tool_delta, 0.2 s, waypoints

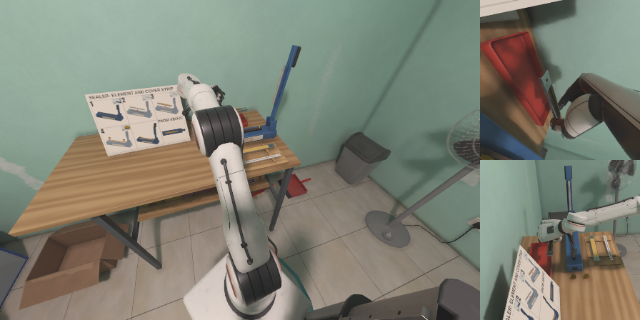R -88 430 865, 68 70 22, -30 -1 95, 12, tips 22 42 176, 22 87 178, 9 64 89, -14 60 80, -31 59 72. Base. Camera 566, 0 69 73, 100 0 0

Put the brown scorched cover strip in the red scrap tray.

R520542494499501499488t501518495i503483495m500500500r500499501l501500500 B500500500
